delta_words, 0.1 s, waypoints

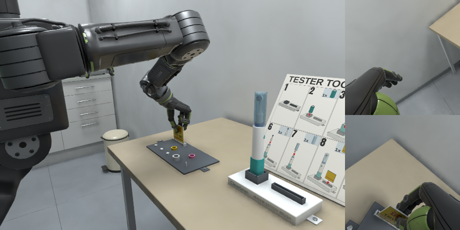R 7 317 895, 0 100 0, 86 0 52, 0, tips 16 39 124, 25 52 126, 6 52 125, -10 40 61, -21 40 55. L -350 127 1188, 0 100 0, -85 0 -53, 96, tips 15 12 123, 21 -106 124, 4 -106 125, -13 -107 122, -28 -104 102. Base. Camera 379, -1 28 96, 100 5 0

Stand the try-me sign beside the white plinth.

R right 9 up 29 near 29 open 1t502519492i497490496m499492495r500500497l500501497 L near 1 tipaway 0 B501500500
